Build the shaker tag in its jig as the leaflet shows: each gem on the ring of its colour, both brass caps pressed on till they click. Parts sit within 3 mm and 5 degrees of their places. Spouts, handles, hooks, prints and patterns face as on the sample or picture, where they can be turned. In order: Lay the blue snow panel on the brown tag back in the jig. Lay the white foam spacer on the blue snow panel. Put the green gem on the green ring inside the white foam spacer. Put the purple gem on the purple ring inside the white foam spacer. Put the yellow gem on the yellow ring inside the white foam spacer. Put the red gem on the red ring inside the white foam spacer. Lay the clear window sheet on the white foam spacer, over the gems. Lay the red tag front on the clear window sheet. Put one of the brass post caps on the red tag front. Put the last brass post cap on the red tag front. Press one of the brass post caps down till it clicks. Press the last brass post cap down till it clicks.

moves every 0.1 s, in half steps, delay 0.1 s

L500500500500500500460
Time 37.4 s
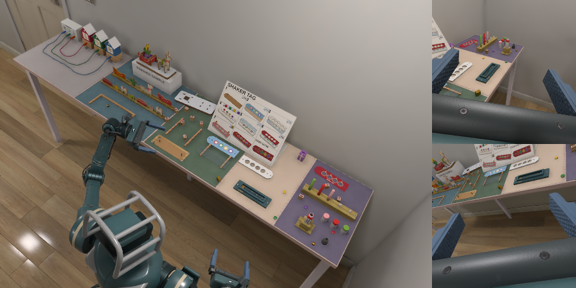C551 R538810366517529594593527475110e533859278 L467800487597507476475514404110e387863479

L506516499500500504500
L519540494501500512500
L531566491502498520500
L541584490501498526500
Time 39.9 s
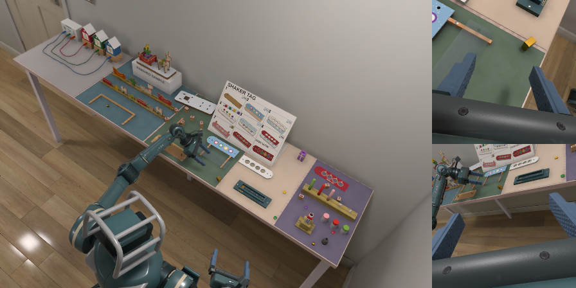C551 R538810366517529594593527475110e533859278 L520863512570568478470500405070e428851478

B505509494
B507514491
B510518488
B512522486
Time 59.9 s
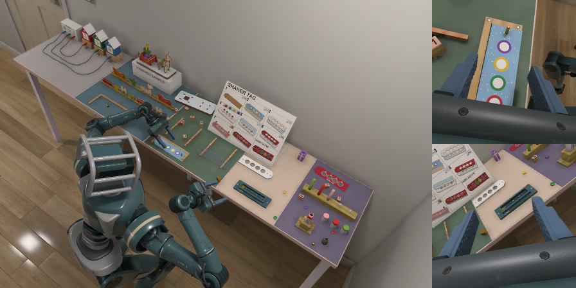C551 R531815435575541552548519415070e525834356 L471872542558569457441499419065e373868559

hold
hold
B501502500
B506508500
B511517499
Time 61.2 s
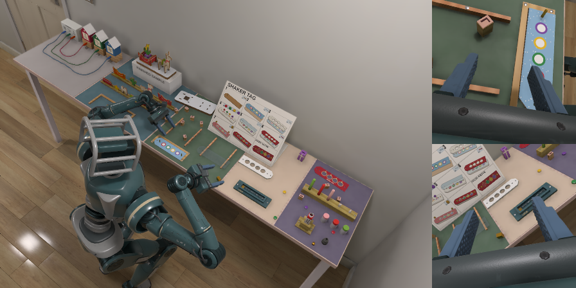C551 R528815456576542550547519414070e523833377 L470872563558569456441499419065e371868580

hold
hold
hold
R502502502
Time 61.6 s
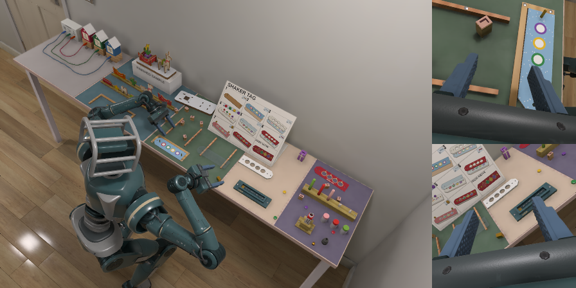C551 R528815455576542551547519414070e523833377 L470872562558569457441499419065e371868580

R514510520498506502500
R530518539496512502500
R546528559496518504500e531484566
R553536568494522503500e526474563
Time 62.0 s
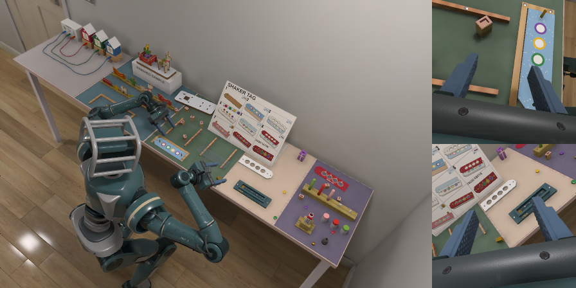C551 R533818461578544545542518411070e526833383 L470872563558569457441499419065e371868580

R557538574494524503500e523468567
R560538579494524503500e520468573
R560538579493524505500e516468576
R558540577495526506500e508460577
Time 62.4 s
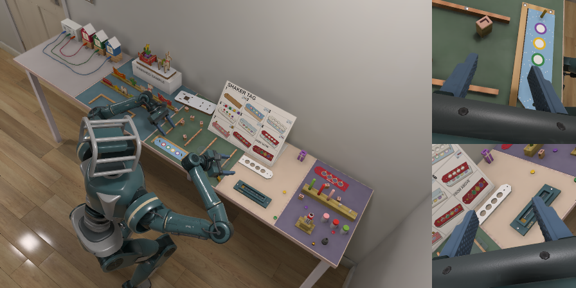C551 R546826478583549528524514404070e532827398 L470872562558569457441499419065e371868580

R558540575495526506500e504464581
R557542574495528506500e501470589
R557548574495530508500e494470596
R553550572495532510500e489478601
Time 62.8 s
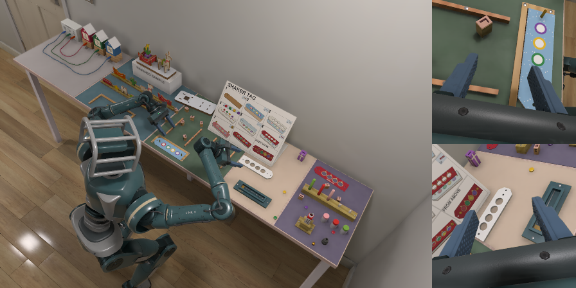C551 R559836494584553508503511401070e533819416 L470872562558569457441499419065e371868580

R549552566497534510500e487498605
R546554561497534510500
R542556557497534512500
R535556550499534512500
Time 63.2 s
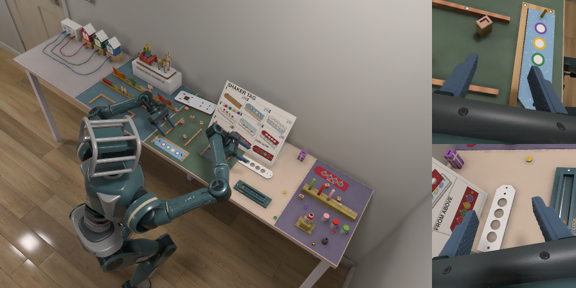C551 R570847508579560485476506403070e530818439 L470872562558569457441499419065e371868580

R528556541499534512500
R524554537501534512500
R519546532501530510500
R513538526501524508500
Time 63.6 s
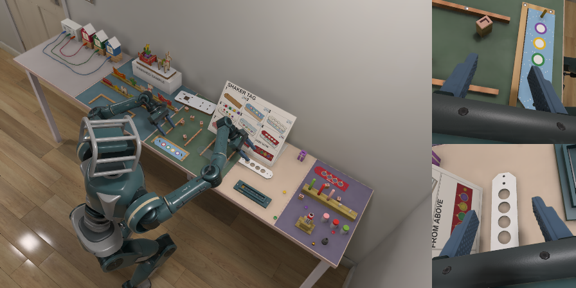C551 R577859517567566464452502413070e522826462 L470872563558569457441499419065e371868580

R510528519501516506500
R507518511502510504500
R502510504
hold
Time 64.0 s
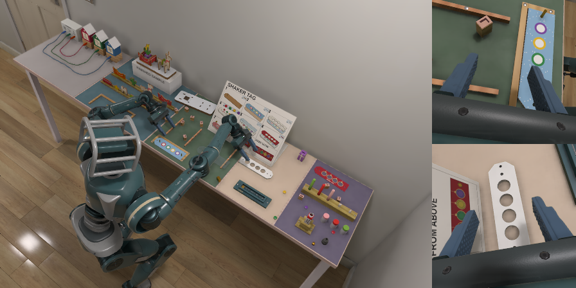C551 R578864520559568457442500419070e509832478 L470872563558569457441499419065e371868580

hold
hold
hold
R513518493
R524536484
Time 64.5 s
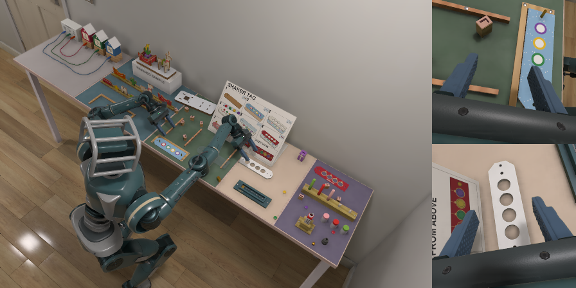C551 R578864520560568458442500419070e509832478 L470872563558569457441499419065e371868580

R528546479
R528542481
R522534486500500502500
R513522491
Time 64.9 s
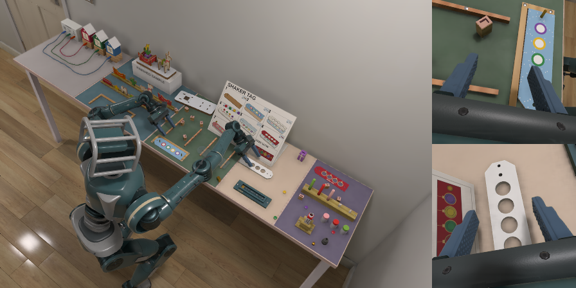C551 R584873516560568458442500419070e513836475 L470872562558569457441499419065e371868580

R506510497
R502502498
hold
hold
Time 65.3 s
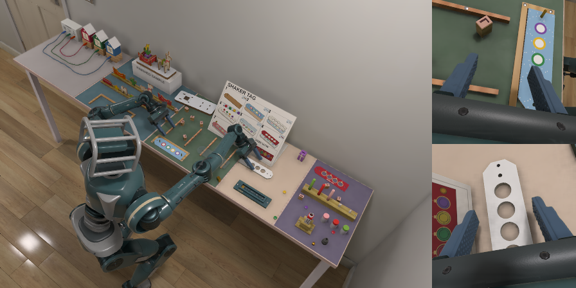C551 R586876515559569457442499419070e513838475 L470872563558569457441499419065e371868580

hold
R502508498500500500497
R504516496500500500496
R506520497
R506518497
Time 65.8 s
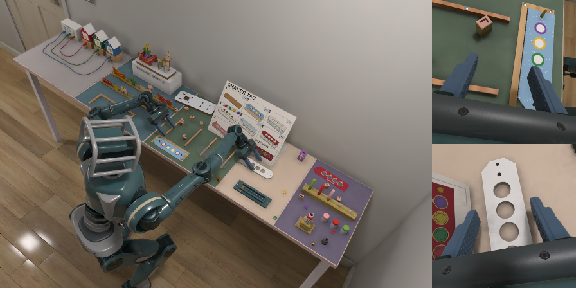C551 R586878515559569457442499419066e513839475 L470872563558569457441499419065e371868580

R504516498
R504514496
hold
hold
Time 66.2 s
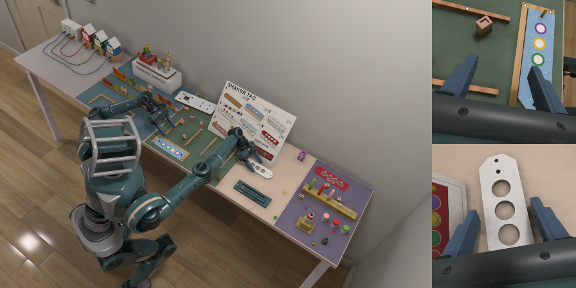C551 R587881514559569457442499419066e513841475 L470872563558569457441499419065e371868580

hold
R500500500500500500497
R500500500500500500496
hold
R500500500500500500497
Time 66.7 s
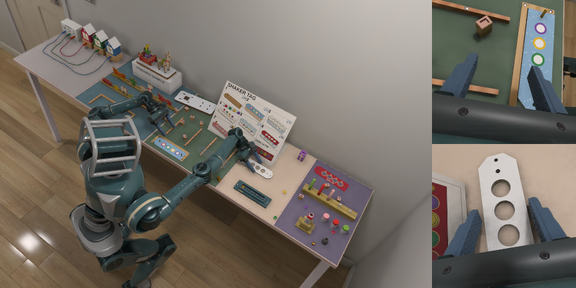C551 R587882514559569457442499419062e513841475 L470872563558569457441499419065e371868580

hold
R500500500500500500497
hold
R500500500500500500497
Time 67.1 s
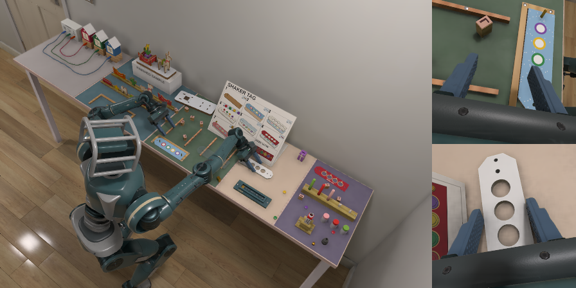C551 R587882514559569457442499419056e513841475 L470872563558569457441499419065e371868580

hold
hold
hold
R500500500500500500497
R500500500500500500496
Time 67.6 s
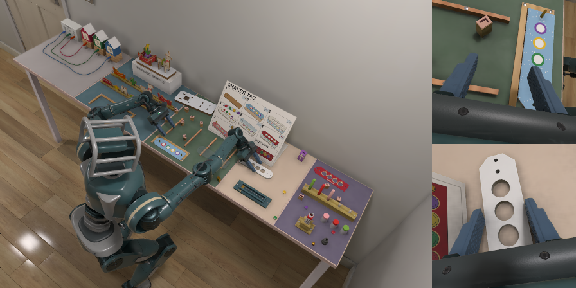C551 R587881514559569457442500419053e513841475 L470872562558569457441499419065e371868580

hold
hold
R500476500 L512484505498492498504
R498454502500498500500 L523468512498482496500
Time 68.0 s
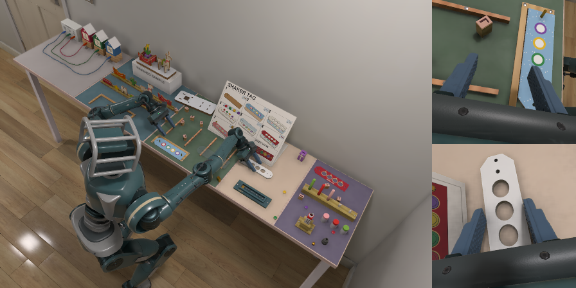C551 R587881514559569457442500419050e513841475 L470872562558569457441499419065e371868580

R491446505500488500500 L533454516498476496500
R483452510500478500500 L540444518497472494500
R475454511500472500500 L544438521497468492500
R468456517500466500500 L544436525497466492500
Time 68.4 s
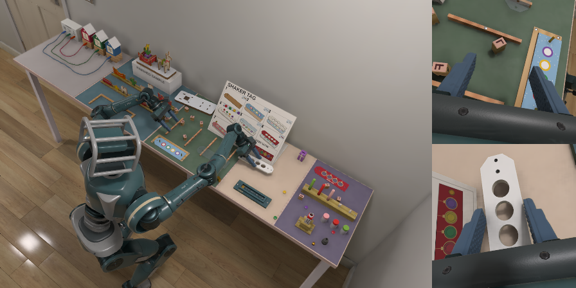C551 R586871515563568463449500414050e519834468 L477862566567566466455499411069e376866581

R466456519500464500500 L546434525497464492500
R466456519500462500500 L546434525499466492500
R466456521500462500500 L538442522499470492500
R464458520500462502500 L530452517499474494500
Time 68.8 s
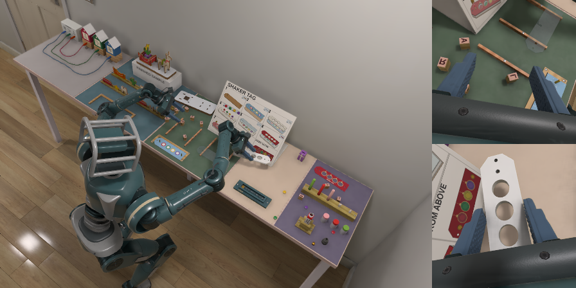C551 R578861519571568481474500403050e526826456 L487848571578561484480500402069e385861584

R464458518500464502500 L523466514500482496500
R464456518500464500500 L515478510500488496500
R464458520500462500500 L508490505
R464462520500462500500 L502496502
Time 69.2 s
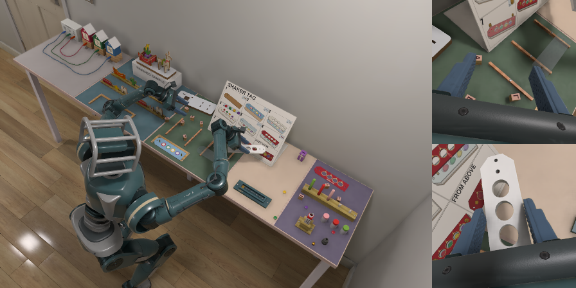C551 R570851523573568502502500400050e528821448 L492840574581558495495499400069e391858584

R464468518500462500500
R462474520500462500500
R462480520500464502500
R462486518500464500500 L500500500
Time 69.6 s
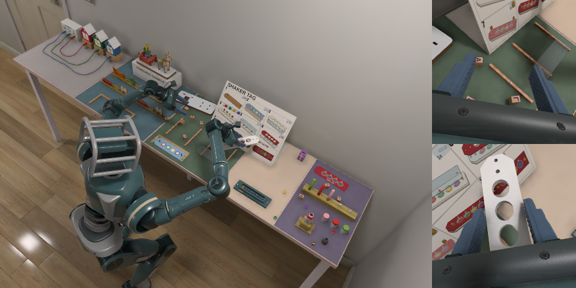C551 R562844528569568523532500405050e529818442 L492839575581558496495499400069e392857584

R460490518500462500500
R460496518500462500500
R460498518500462500500
R458502518500462502500
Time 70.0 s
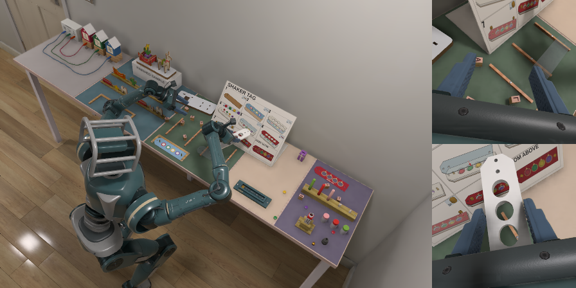C551 R553841532560568542557500418050e531819437 L492839575581558496495500400069e392857584

R458500518500462502500
R458500518500462500500
R458500518502462500500
R458502516502464500500 L500500500500498500500
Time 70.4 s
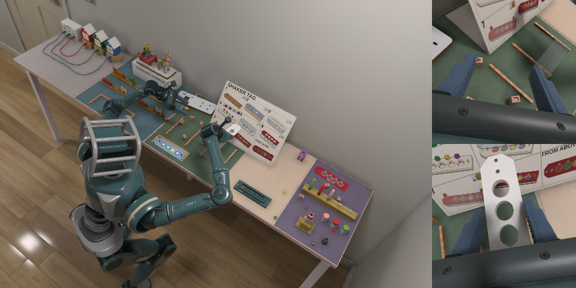C551 R543841536545568557578500438050e532821433 L492839575581558496495500400069e392857584

R458500516500464500500e503504490
R456500515500462500500
R456500515500462500500
R456502513500462502500
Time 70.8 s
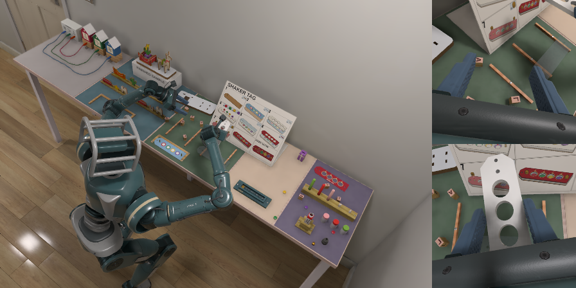C551 R534841539528568568593500462050e533823431 L492839575582558497496500400069e392857584

R456504513500462502500
R456508513500462500500
R456512513500462500500
R456518513500462500500
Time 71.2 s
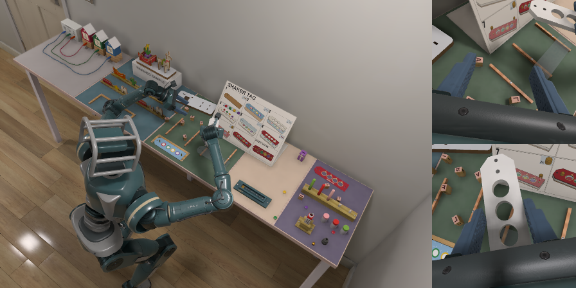C551 R524842542507568573600500490050e534826432 L492839575582558497496500400069e392857584

R457524512500462500500
R455528511500462500500
R455532511502462500500
R457536510500462500500
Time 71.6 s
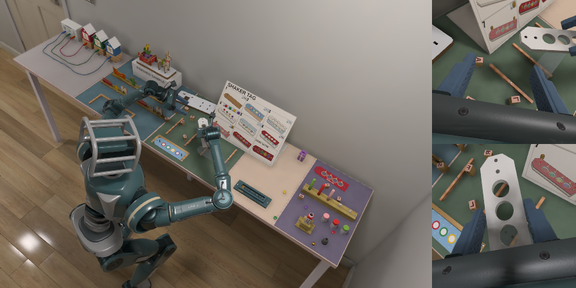C551 R515847545486568572598500519050e534832436 L492839575582558497496500400069e392857584

R457538510500462500500
R457538510500464500500
R457540508500464500500
R457538508500462500500
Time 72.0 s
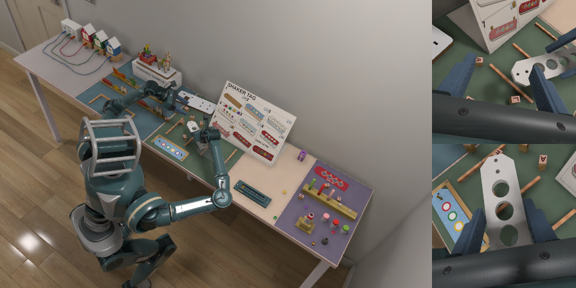C551 R505855547466568565589500546050e533839441 L492839575582558497496500400069e392857584

R457536508500462500500
R457538508500462500500
R463534506500468500500
R469528505500474500500
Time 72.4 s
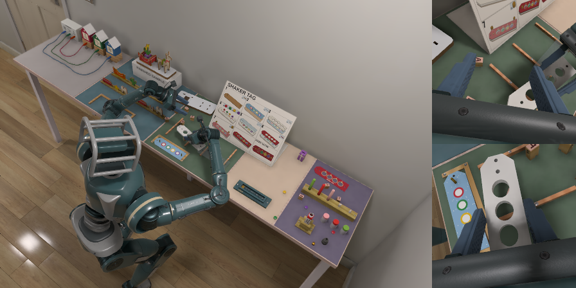C551 R496864549449568553572500570050e531846449 L492839575582558497496500400069e392857584

R477520504500480500500
R486512503500486500500
R494506499
R498502500
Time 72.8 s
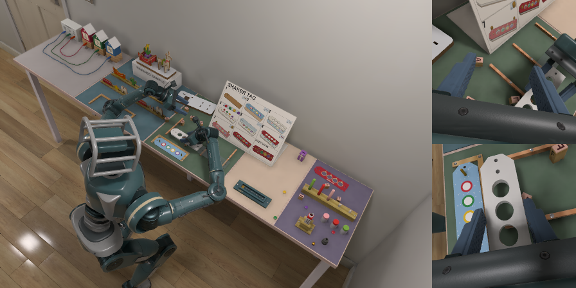C551 R490868550441568544560500580050e528849454 L492839575582558497496500400069e392857584

hold
hold
hold
R479504494
R455506485
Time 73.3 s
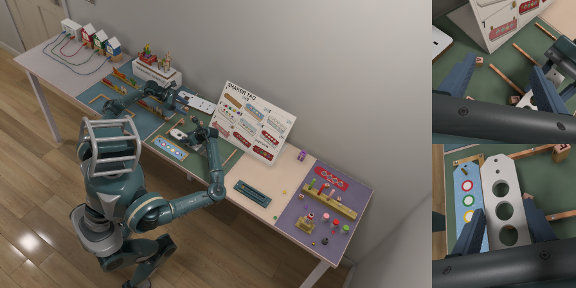C551 R490869550441568543559500581050e528849454 L492839575582558496496500400069e392857584

R438510479500498500500
R430510479
R436510481
R449510485e502496496
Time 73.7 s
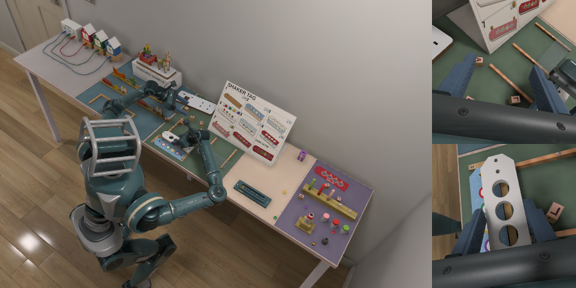C551 R477871546441568543559500581050e528850453 L492839575582558496496499400069e392857584

R469514489
R485518494
R494520499500500500500
R498520500
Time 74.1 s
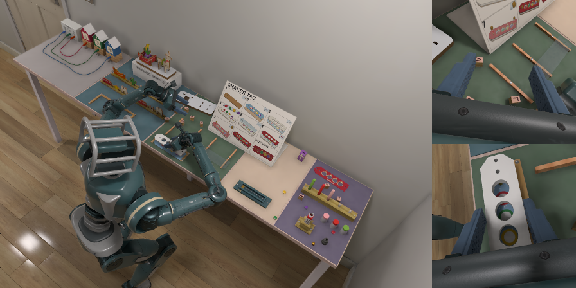C551 R470874544441568543559500581050e529851452 L492839575582558496496500400069e392857584

R500520500
R502520500
R502520502
R500516500
